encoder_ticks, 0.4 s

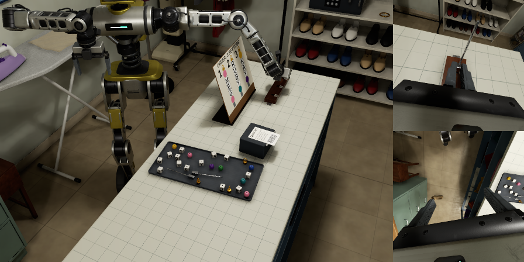R joints 118 29 -95 110 -64 90 -100, 357 -68 332, 0 0 -100, 0 100 0, 110. L joints 47 93 -120 60 -101 61 138, -42 774 57, -73 39 -57, 47 89 0, 11. Torso joints 472. Base. Camera 1669 393 1113, -77 -4 -64, -2 100 -4
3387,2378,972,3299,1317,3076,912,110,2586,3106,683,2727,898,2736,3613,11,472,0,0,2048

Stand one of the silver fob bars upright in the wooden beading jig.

3388,2378,972,3300,1317,3076,912,110,2574,3091,673,2721,912,2726,3619,0,472,0,0,2048
